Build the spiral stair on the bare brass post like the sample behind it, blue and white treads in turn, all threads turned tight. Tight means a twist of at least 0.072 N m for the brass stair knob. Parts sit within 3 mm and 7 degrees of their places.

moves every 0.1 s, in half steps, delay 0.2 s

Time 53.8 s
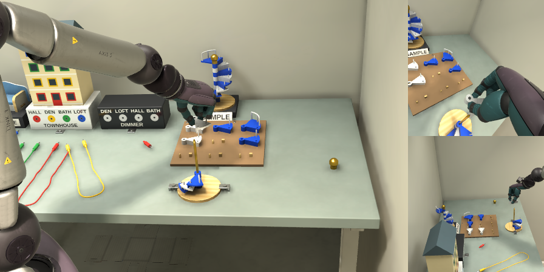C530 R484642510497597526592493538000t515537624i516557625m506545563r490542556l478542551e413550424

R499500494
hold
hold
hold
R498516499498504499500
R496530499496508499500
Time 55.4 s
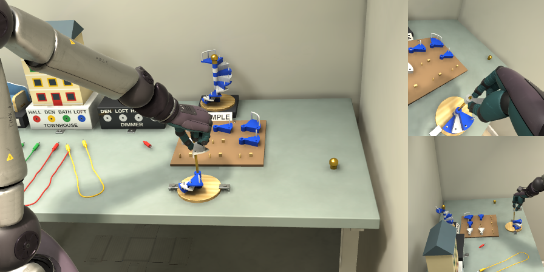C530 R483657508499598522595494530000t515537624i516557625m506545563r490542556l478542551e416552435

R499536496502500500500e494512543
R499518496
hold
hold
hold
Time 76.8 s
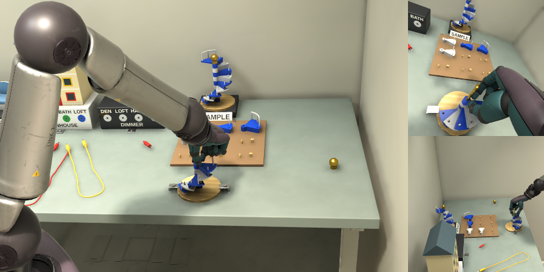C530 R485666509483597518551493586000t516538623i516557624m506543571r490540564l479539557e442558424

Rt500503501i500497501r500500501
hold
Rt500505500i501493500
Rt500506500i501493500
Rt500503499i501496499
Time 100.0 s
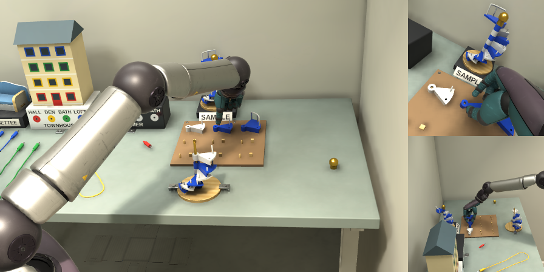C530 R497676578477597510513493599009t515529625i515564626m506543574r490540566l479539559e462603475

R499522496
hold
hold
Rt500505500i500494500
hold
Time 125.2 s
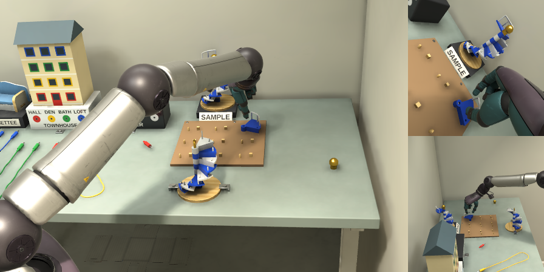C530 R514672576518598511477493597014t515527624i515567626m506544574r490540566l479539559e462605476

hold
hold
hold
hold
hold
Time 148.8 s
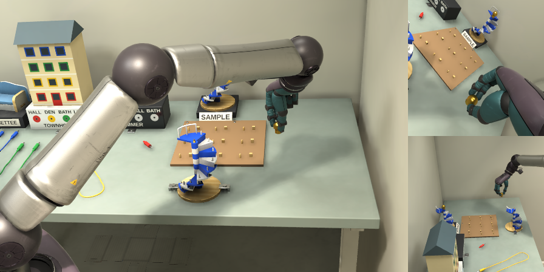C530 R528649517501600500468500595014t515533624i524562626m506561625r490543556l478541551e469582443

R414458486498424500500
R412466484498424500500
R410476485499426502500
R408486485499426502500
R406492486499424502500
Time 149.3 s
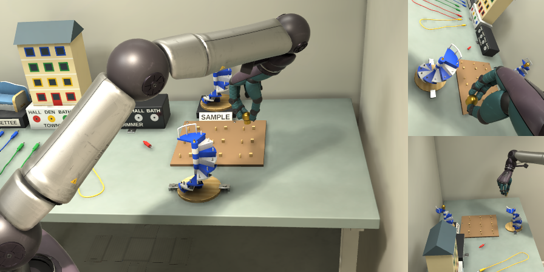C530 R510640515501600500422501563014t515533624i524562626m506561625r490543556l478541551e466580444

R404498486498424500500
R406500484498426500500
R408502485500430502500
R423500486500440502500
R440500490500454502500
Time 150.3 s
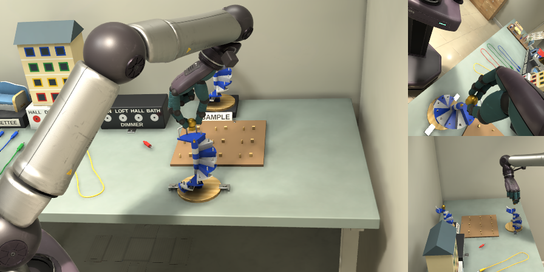C530 R482640511500600500400500490014t515533624i524562626m506561625r490543556l478541551e458574447

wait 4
R501514498502500500500
R503528497
R503534497
R501530498
R500524498
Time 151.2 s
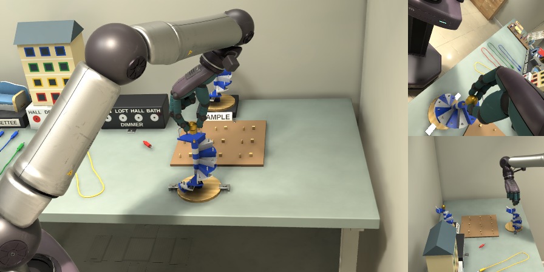C530 R483644510500600500400500490014t515533624i524562626m506561625r490543556l478541551e459575447

R500520498500504500500
R499512496500518500500
R499506496500540500500
R501500496502568500500
R501500496502590500500e464454453
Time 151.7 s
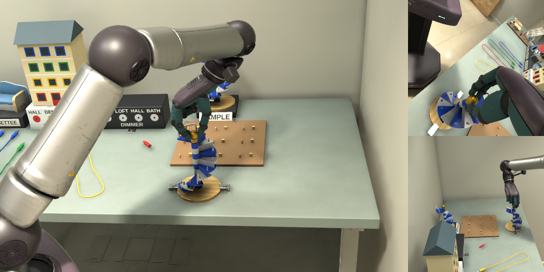C530 R483648511500600500400500500014t514533624i524562626m506561625r490543556l478541551e460574446

R499500496500608500500
R499500496500618500500
R499500496500622500500
R499500496502622500500
R499500496502622500500
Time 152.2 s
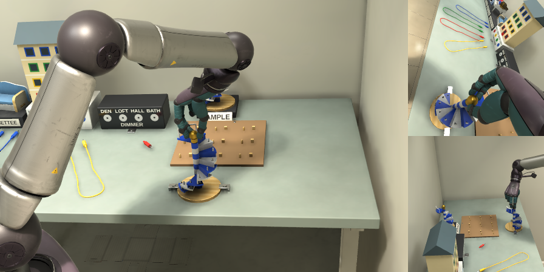C530 R483648510500600500428500569014t514532624i524561626m506561625r490543556l478541551e449563435

R499500496500622500500
R499500496500622500500
R499500496500620498500
R498500499501606498500
R498500499501588498500
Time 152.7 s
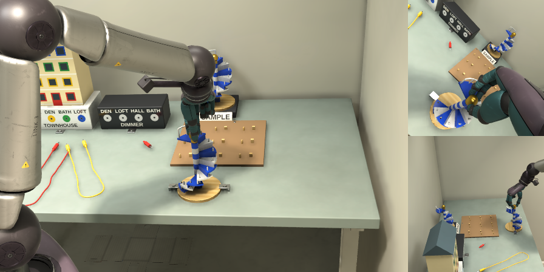C530 R483648510500600499511501599014t514533624i524562626m506561625r490543556l478541551e428553429

R500500498500576500500
R498500499500572500500
R498500499500570500500
R498500499500568498500
R500500498500568498500
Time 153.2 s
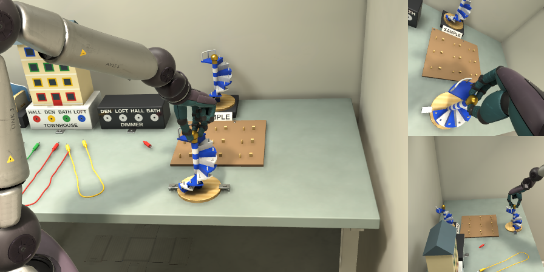C530 R482648510499600500566501575014t514533624i524562626m506561625r490543556l478541551e416551430

R500500500500576498500t504514495
R500500500500586500500
R500500500498596500500
R500500500498608499500e468526588
R500498500498616499500
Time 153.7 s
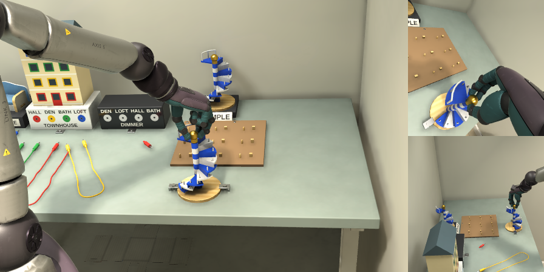C530 R482648510499600500597501526014t515532624i524561626m506560625r490543556l478541551e409553439

R500498500498622499500
R500498500500622500500
R500500500500622500500
R500500500500622500500
R500500500499622502500
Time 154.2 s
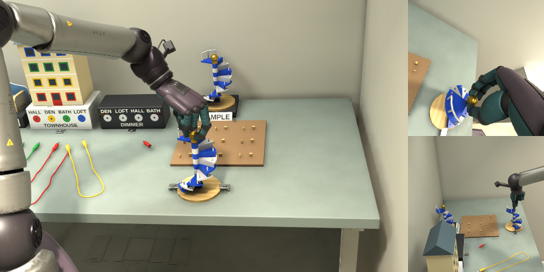C530 R482648510500600501581500442014t515531624i524561625m506560625r490543556l478541551e405562461

R502500500499620502500
R502500500499616502500
R502500500500602502500t502509498i499496499m500497499
R502500500500582502500t500501500i500499500m500499500
R502498500500556502500t500498500i500502500m500502500
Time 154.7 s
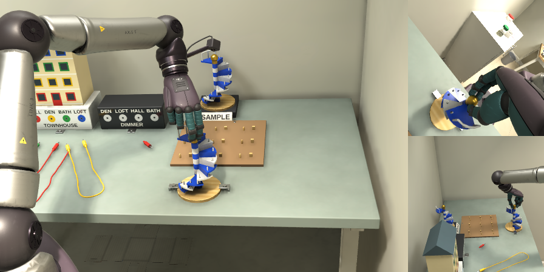C530 R482648510501600500508500400014t514532624i524561625m506560625r490543556l478541551e414576479

Rt501496500i500504500m500503500
R500500498t501496500i500505500m500504500
Rt501497500i500503500
Rm500501499
R498500499500500502500i500501500m500501500r500499502l500499502
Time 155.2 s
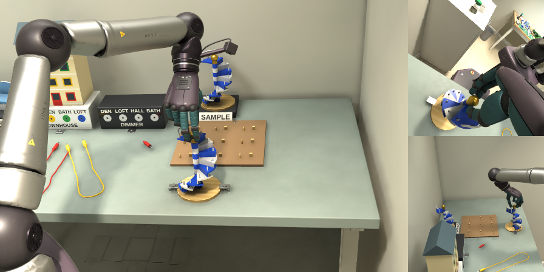C530 R483648511500600500484500401024t514527624i524566626m506565625r490543556l478541551e419580481

R497498497500492502500r500498506l500498505
R497496497500474502500r500499504l500499504
R497494495500450500500m500501500r500498506l501498503
R499492494502422500500r500499505l501499504
R499492494500402500500
R501492496500388500500
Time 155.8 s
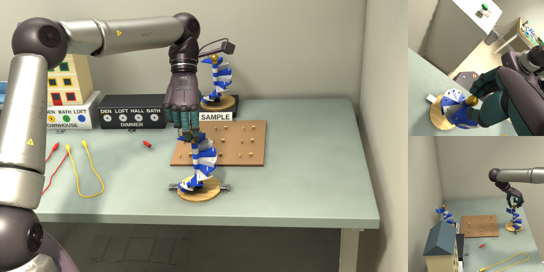C530 R482648510499600500502500400025t514527624i524567626m506566625r490541562l478539556e415576478

R501494498500382500500r500500501l500500501
R501496498500378500500l500500501
R501498498500378498500
R500498498501378498500
R500498498502378500500
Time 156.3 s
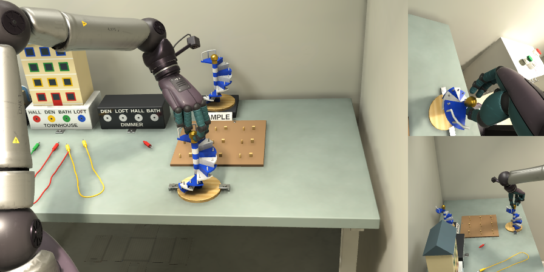C530 R483647510499600500576501435025t514527624i524567626m506567625r490541566l479539559e406562461

R500498498502378500500
R501498498502384500500
R500498498501394498500
R500498498502406500500
R500498498502416500500
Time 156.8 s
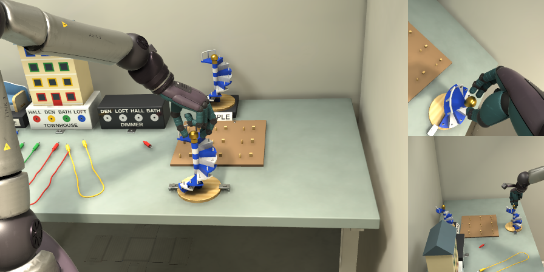C530 R483647510499600499598501519025t514526624i524567626m506567625r490540566l479539559e409553440

R501498498502424500500
R503498495502428500500
R503496495502430500500
R503496497500428500500
R502496500500426500500
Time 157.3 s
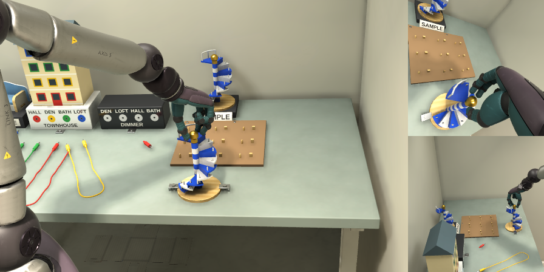C530 R483647510500600499569501572025t514526624i524567626m506567625r490540566l479539559e416551431

R500498500502424500500
R500498500502412500500
R498498500502398501500
R500498500502384501500
R500498500502378501500
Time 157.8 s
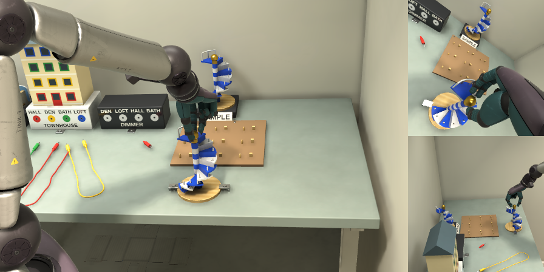C530 R483647510501600499518501598025t514526624i524567626m506567625r490540566l479539559e427553429

R500498498502378500500
R497500497500378500500e593552544
R497500497500378500500
R497502497498378500500
R499504496498382500500
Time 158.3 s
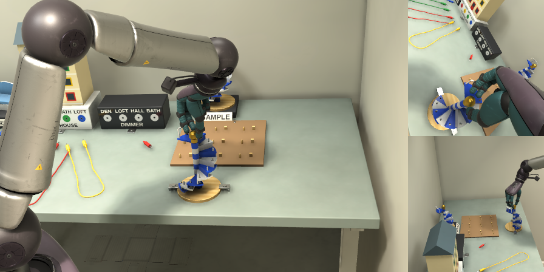C530 R483647511501600501435500576025t514526624i524567626m506567625r490540566l479539559e447562436

R499506496498388500500t501504500i500495500m500496500
R498506499498408500500t501505500i500494500m500495500
R498506499498430500500i500494500m500495500
R498504499498458499500t500504500i500498500m500495500
Rt500499500m500495500
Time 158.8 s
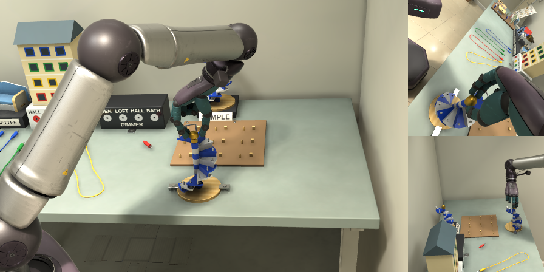C530 R482648511500600501400500504018t515530624i524563626m506563625r490540566l479539559e459574447

R500500498500508500500t500501500i499497499m500499500
R500500498500534500500t500506499i499494499m500499499
R501500498500564500500t501512497i499493498m500497498r500500497l501501498
R501500498500588500500
R501498498502606500500r500500497l501500497e453446450
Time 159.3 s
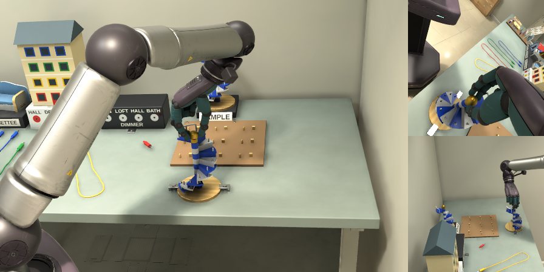C530 R482648511500600500400500502015t515530625i524561626m506560625r490540566l479539559e458573446

R501498498502614500500r500500497l500500497
R501498498502620500500t502511497i498493498r500500497
R501498498500620500500r500500497l500500498
R501498498500622500500m500496499r500500497l500501498
R500498498500620498500t502512496i498492497m500496498l501501498
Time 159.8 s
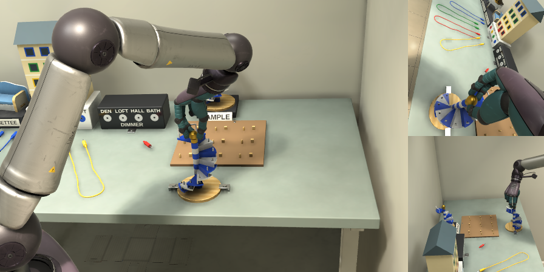C530 R483648511500600500433500574014t515531624i524561626m506560625r490540561l479539555e445561435

R499498496501622498500t502514496i498491497m500496498r500501497l500501498
R499500496501620498500t502515495m500496498l500501498
R501498496501608498500
R500498498500590498500r499501499l500501499
R500498498500578498500
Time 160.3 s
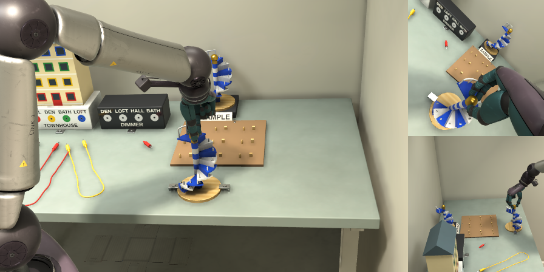C530 R483648510500600499517501599014t514531624i524561626m506559625r490541557l478541552e425553429

R500498498500572500500
R500498498502570500500
R500498498500570500500
R500498498500570500500
R500500498500578500500
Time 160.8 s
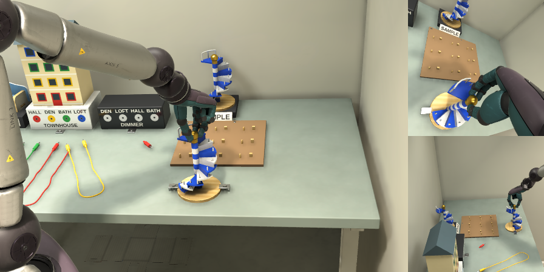C530 R483648510500600499568501573014t515532624i524561626m506559625r490542556l478542551e415552432

R500498498500586498500
R500498498500596498500e459518569
R500498498500606498500
R500498498500616498500
R500498498498622499500
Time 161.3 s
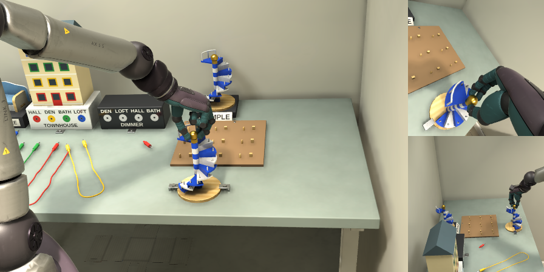C530 R482648510499600500598501520014t514531624i524561626m506559625r490542556l478542551e406554443

R500498498498624500500
R500498498500622500500
R500498498500622502500t504515495r500501499
R500498498500622502500
R500498498500622502500
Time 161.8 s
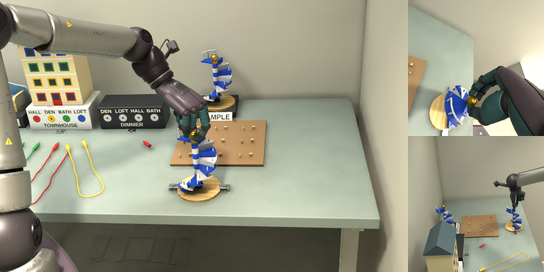C530 R482648510501600500577500436014t514531624i524560626m506559625r490542556l478542551e404566466

R500498498500616502500
R500498498500604502500t503509498i499495499m500497499
R500498498501582504500t500501500i500499500m500499500
R501498498501558504500t500498500i500502500m500502500
R501500498501532504500t500496500i500504500m500504500
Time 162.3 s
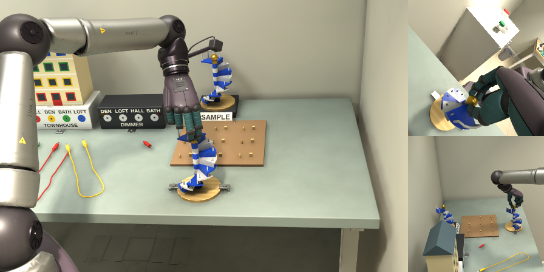C530 R482648510501600500503500400015t514531624i524561626m506560625r490543556l478542551e414579481

R500500498t501496500i500504500m500504500
hold
Rt501500500i500503500m500503500r500498502l500499502
Ri500502499r500499503l500499503
R500498498500494502500m500502500r500498507l501498506
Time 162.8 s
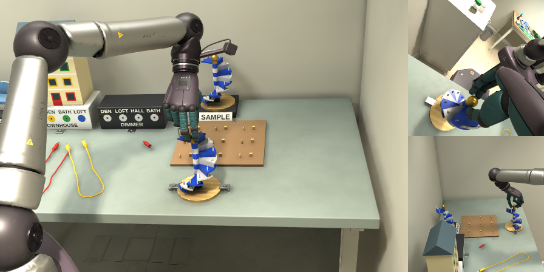C530 R482648510500600500484500401024t514526624i524565626m506564625r490543556l478542551e418581482

R500498498500476500500
R499494496500452500500l500500503
R499492496502426500500r500500502l500500502
R499490496502404500500r500500502l500500502
R501494496500390500500r500500502l501499502
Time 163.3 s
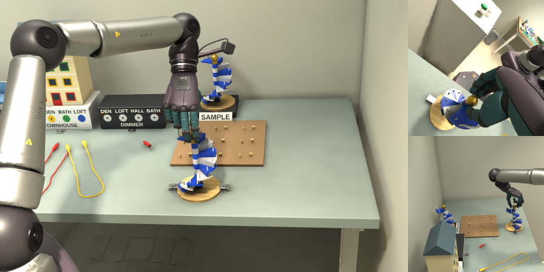C530 R482648510500600500501500400025t515527624i524567625m506566625r490540563l478540557e413577480

R501496496500382500500r500500502
R501498496500378500500
R500498498500378500500
R500498498500378498500
R500498498500378498500
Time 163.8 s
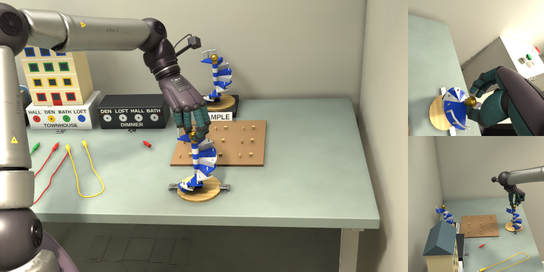C530 R483647510499600500575501434025t515527624i524567625m506567625r490540566l479539559e404563462

R500498498502378500500
R501498498502382500500
R501498498502394500500
R501498498502404500500
R500498498502414500500
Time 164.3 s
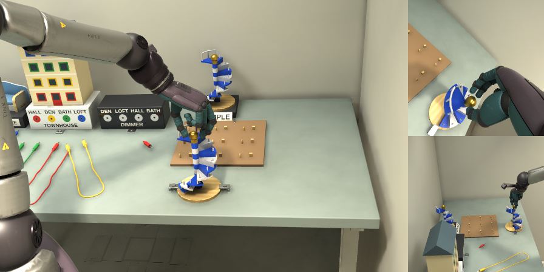C530 R483647510499600499598501518025t515527624i524567625m506567625r490540566l479539560e407553441

R501498498502422500500
R501498498502428500500
R503498497502430500500
R501498498502430500500
R501496498502428500500
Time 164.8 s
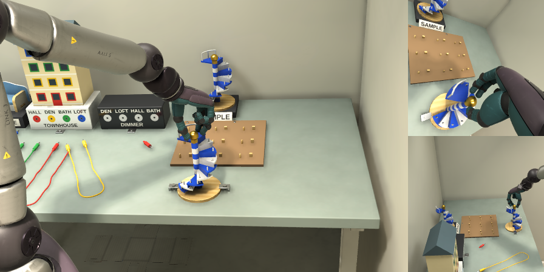C530 R483647510500600499570501571025t515527624i524567625m506567625r490540566l479539560e415552431

R500496498502426500500
R500498498500414500500
R500498500500398500500
R500498500502384500500
R500498500502378501500
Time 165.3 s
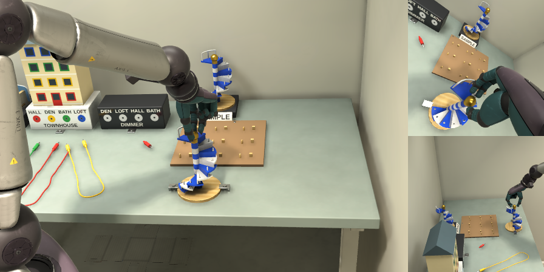C530 R483647510500600499520501598025t515527624i524567625m506567625r490540566l479539560e426553430

R498498499502378501500
R498500499500378502500e593550544
R497500497500378500500
R497502497498378500500
R499504496498382500500
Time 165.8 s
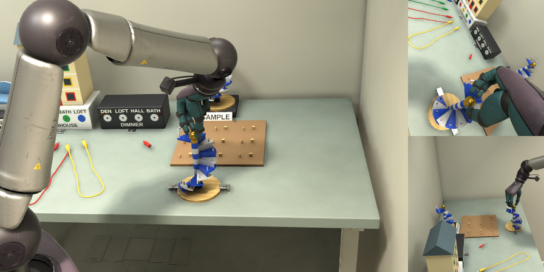C530 R483647511501600501436500577025t515527624i524567625m506567625r490540566l479539559e446562437

R499506496498388500500t500502500i500499500m500498500
R500508498498406500500t500505500i500496500m500495500
R498506499498426500500m500495500
R498504499500454500500t500504500i500496500m500495500
Rt500499500i500496500m500495500
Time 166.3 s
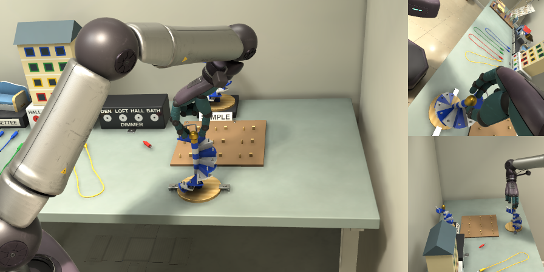C530 R482648511500600501400500505019t515530624i524565625m506563625r490540566l479539559e458574448

R499500496500506498500t500501500i499500500m500499500
R500500498500530498500t501507498i499499499m500498498r500500499l500500499
R501500498500560500500t501512497i499497499m500497498r500500497l500500497
R501500498500586500500l501500497
R499498496500606500500r500500497e455448451
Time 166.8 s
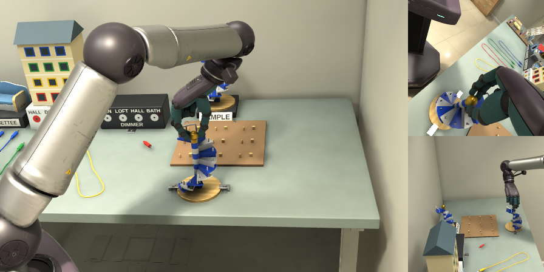C530 R482648511501600500400501501016t515531624i523563625m506560625r490540565l479539559e457573447

R499498496500614500500i499495499m500496499r500500497l501501497
R500498498500620500500t502511497m500495498
R500498498502622500500t503513496i499494498r500500497l500500498
R500498498502622500500t503514496r500501497l500500498
R499498496502622500500l500500498
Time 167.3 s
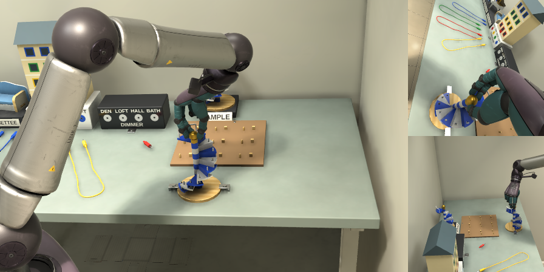C530 R483648511500600499431501572014t514532624i524562625m507560625r490540561l479540554e445561436

R499498496500622500500r500501498l500501498
R499498496500622498500r500501498
R500498498501610498500
R500498498501594498500
R500498498501580498500r499501499l500501499
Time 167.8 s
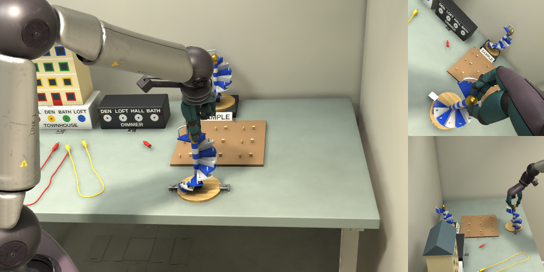C530 R483649510500600499515502599014t514532624i524563625m507559625r490541557l479540552e425553430

R498498499500572498500
R498498500500570498500
R498498500500570498500
R500498500500570498500
R500498500500576498500e454506548
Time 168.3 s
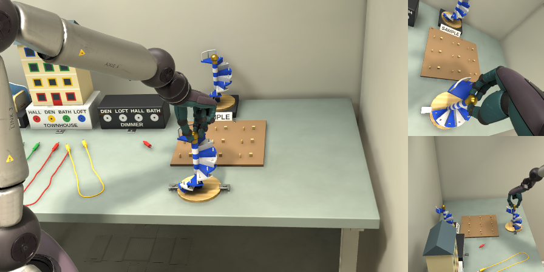C530 R483649510499600499568501574014t514532624i524563625m507559625r490542556l478541551e414552432

R500498500500584498500
R500498500500592498500
R500498500500604498500
R502498500500614498500
R502498500498620499500
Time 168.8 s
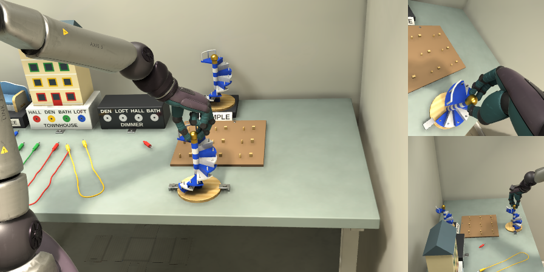C530 R482649510499600500598501521014t514532624i524562625m507559625r490542556l478541551e405554444

R502498500498622499500
R500498500498622499500
R500498500498622499500
R500498500498622500500t505514496r500501500
R501498498498620500500
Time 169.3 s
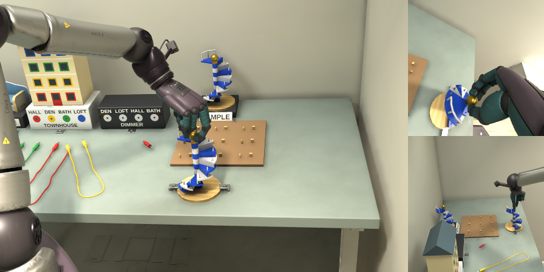C530 R482649510500600501578501437014t513532624i524562625m507559625r490542556l478541551e402566467

R501498498500616500500
R501498498500606500500t504509497i499496499m500497499
R501498498500586502500t501502500i500499500m500499500
R501498498499560502500t500498500i500502500m500502500
R501498498499534502500t500497500i500504500m500504500
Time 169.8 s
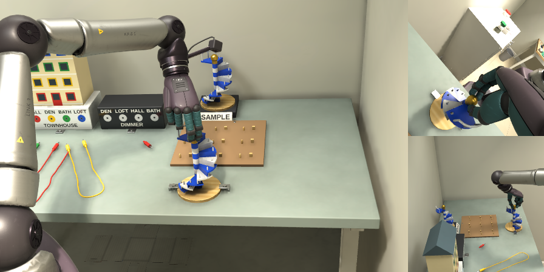C530 R482649510501600501504501400014t513532624i523562625m507559625r490543556l478541551e413580482

Rt501497500i500504500m500504500
Rt501498500i500501500
hold
Rt501499500i500499500m500502500r500498503l500499504
R500498498500494500500i500501500m500502500r500499503l500499503
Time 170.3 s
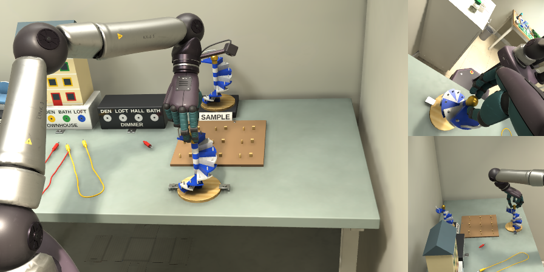C530 R482649510500600500483500401022t513528624i524565625m507564625r490543556l478541551e417582484

R499496496500478500500t501499500m500502500r500498507l501498506
R499494496502454500500r500500504l501500503
R499492496502426500500t501500500r500500503l500500503
R499492496500406500500r500500502l500500502
R499492496500390500500r500500502
